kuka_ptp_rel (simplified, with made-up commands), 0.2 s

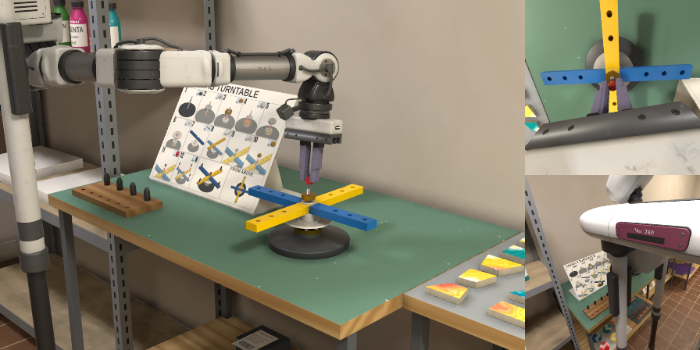R joints 90 94 -95 75 91 -94 -27, 575 -500 149, -15 -4 -99, -20 98 -1, 14. Torso joints 687. Base. Camera -508 -1526 603, 65 70 -29, 73 -68 -2

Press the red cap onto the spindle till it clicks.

PTP_REL {A1 0.48, A2 0.23, A3 -0.90, A4 0.51, A5 0.42, A6 0.88, A7 -0.01}
GRIP(6.5)
